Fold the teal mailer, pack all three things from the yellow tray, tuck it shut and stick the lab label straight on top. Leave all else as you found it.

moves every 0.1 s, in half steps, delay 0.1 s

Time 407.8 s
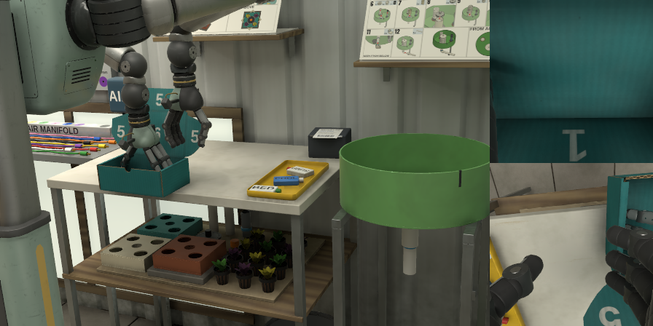C517 R457600658500600501411500546058t500463645i523538647m500538647r477538647e507498610 L419632683507599510418500557126t500588638i523424647m500421645r477420645e360517703

R585452460e536472406 L517500539t500491505i500500498m500504501r500504501
R584452462500498500500 L518498543t500493504i500498498m500503501r500503501
R584452464500496500500e519480413 L522498548t500495503i500497498e509496496
R585452468498496499500e511476425 L523498554i500500499
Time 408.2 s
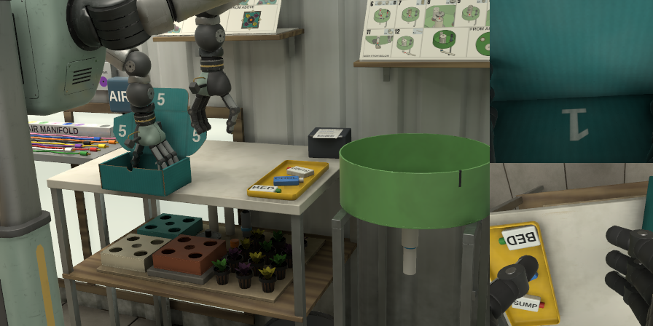C517 R476590649500600501411499545060t500461645i523538647m500538647r477538647e514493588 L424632693508599511419500558126t500579643i523425647m500425646r477424646e361517703

R588452473498494499500e509486432 L523498556r500501500
R589456475500494500500e506496437 L523500556
R589458477500494500500 L523500556
R577464480500494498500 L523498556
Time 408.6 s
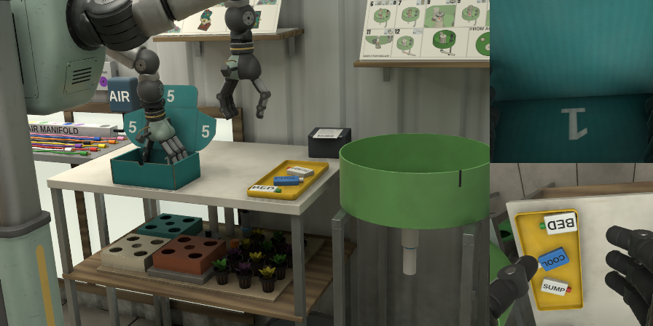C517 R493582644499600501409499541060t500461645i523538647m500538647r477538647e515492576 L429632703508599511419500558126t500577644i523426647m500425646r477426647e363517702

R555476487500496498500 L523498554500498500500
R531486493e497490495 L523498554
R512492497500498498500 L521498555
L517498547
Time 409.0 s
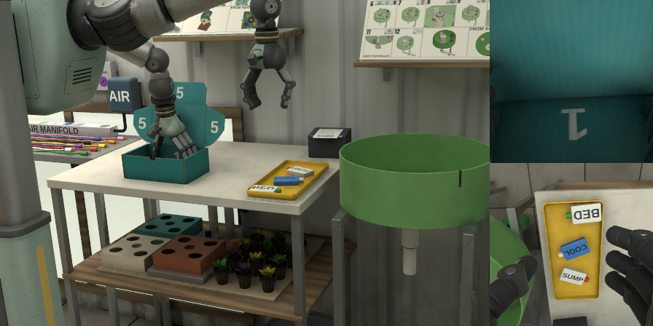C517 R507576640499600501408499539060t500461645i523538647m500538647r477538647e515492569 L436632716507599511418499558126t500577644i523426647m500425646r477426646e368519700

L512498534
L506496515500498498500
L500490498500496498500
L493480487500492500500
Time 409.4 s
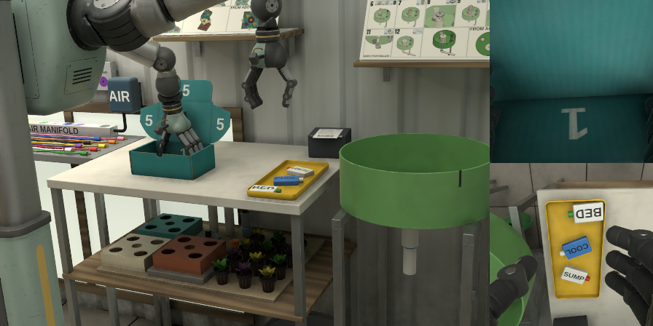C517 R507576641500600500407500538060t500461645i523538647m500538647r477538647e515491569 L439632723507599511418500557126t500577644i523426647m500425646r477426647e371521698

L489466480499490502500
L486450476493488504500
L482434475489486505500e493456504
L474428477487486507500
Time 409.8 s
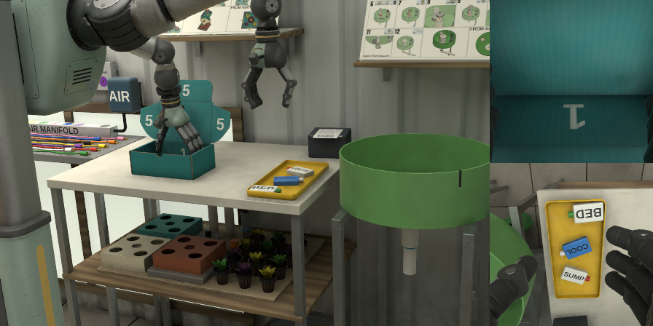C517 R507576640500600500407500538060t500461645i523538647m500538647r477538647e515491569 L438625720505599509414500551126t500577644i523426647m500425646r477426647e369517699

L467422481485490508500
L452432489489494505500
L431454504495496503500
L418474517
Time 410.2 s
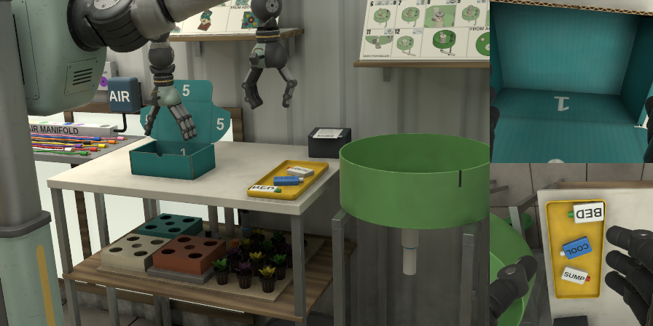C517 R507576640500600500407500538060t500461645i523538647m500538647r477538647e515491569 L430610716501600501411500545126t500577644i523426647m500425646r477426646e363506701

L415486524
L413488522493490497500
L413484514480466492500e404500520
L414478508471448488500e393510517
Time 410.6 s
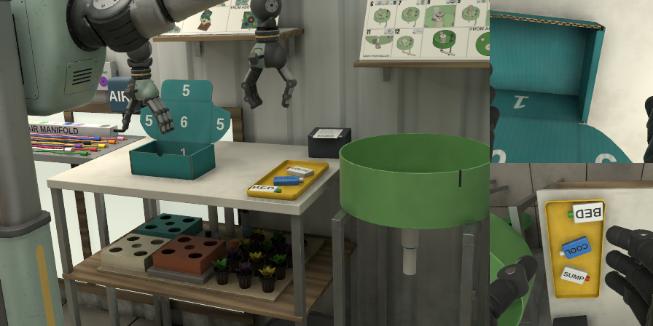C517 R507576641500600500407500538060t500461645i523538647m500538647r477538647e515491569 L413605721501600499409501541126t500577644i523426647m500425646r477426647e345503707

L415478507466442485500e387520510
L421480504464444486500e389522501
L427478505462444486500
L435476503460444487500
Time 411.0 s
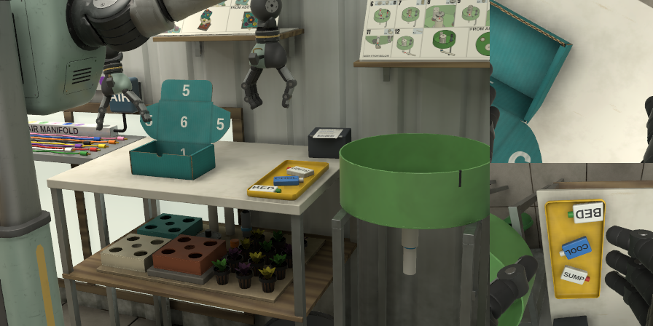C517 R507576641500600500407500538060t500461645i523538647m500538647r477538647e515491569 L395601723515596478401515500126t500577644i523426647m500425646r477426647e320505709

L441480501458448487500
L447482502458448487500
L451482503458448487500
L455484500456450486500
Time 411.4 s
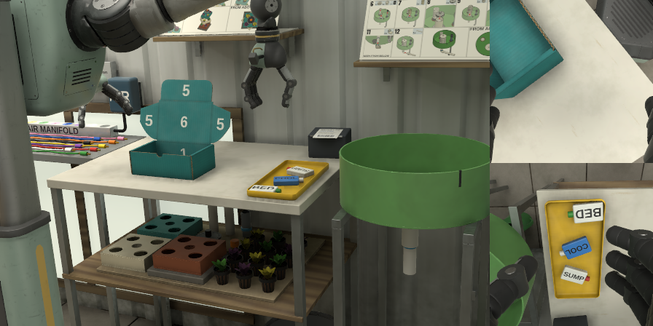C517 R507576641500600500407500538060t500461645i523538647m500538647r477538647e515492569 L383596724537584460412517455126t500577644i523426647m500425646r477426647e300512706

L461484499454452486500
L467486499453452484500
L473486498453452484500e441536466
L479488497460460487500
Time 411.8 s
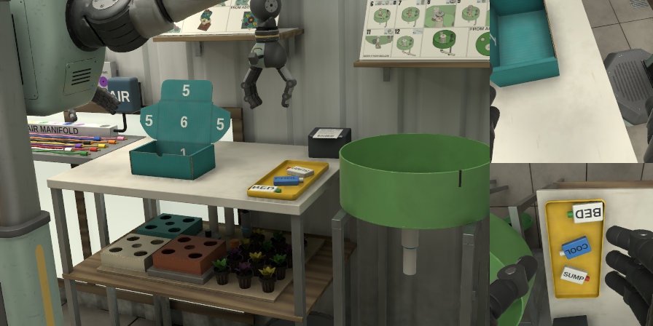C517 R507576641500600500407500538060t500461645i523538647m500538647r477538647e515492569 L376592724561563452436503423126t500577644i523426647m500425646r477426647e285521700

L487490497471472490500
L493496497482482494500
L500498498493492496500
L501498498498498499500
